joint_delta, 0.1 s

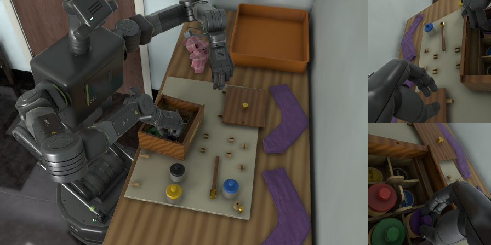R joints 122 28 -107 127 71 -49 55, 384 25 81, 0 -3 -100, 56 83 -2, 13, tips 14 31 124, 24 59 125, 6 58 125, -10 43 56, -22 42 51. L joints 86 76 -52 122 98 -75 2, 432 263 163, 0 0 -100, -71 70 0, 16, tips 15 -32 124, 24 -63 125, 6 -62 125, -10 -40 66, -21 -39 59. Torso joints 167. Camera 867 -646 1074, -35 56 -75, 85 53 0

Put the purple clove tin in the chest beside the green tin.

R508501506499515498493505t501496500i500504500m500506500r500500500l500500501 L500500500500500500500501t500499500i500499500m500500500r500500499l500500500
